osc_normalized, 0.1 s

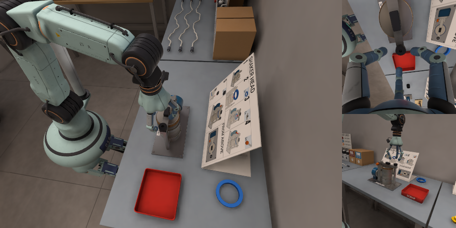R 403 -110 241, 0 0 -100, 68 -73 0, 58, tips 0 -38 147, 32 19 146, -32 19 146. Camera 506 -439 731, -11 58 -81, 99 6 -9

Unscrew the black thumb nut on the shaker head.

[0.005, -0.007, -0.025, 0.000, 0.000, 0.000, 0.30, 0.000, 0.000, 0.000, 0.000, 0.000, 0.000, 0.000, 0.000, 0.000]
